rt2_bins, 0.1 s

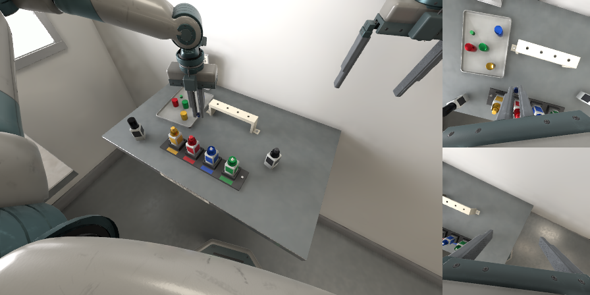R 583 -242 268, 0 0 -100, 0 -100 0, 128. L 540 202 114, 1 0 -100, 13 -99 0, 12. Base. Camera 126 18 536, 56 14 -81, 25 -97 0

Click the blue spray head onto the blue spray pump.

0 128 128 128 128 128 128 0 112 118 131 128 128 128 255 128 128 128
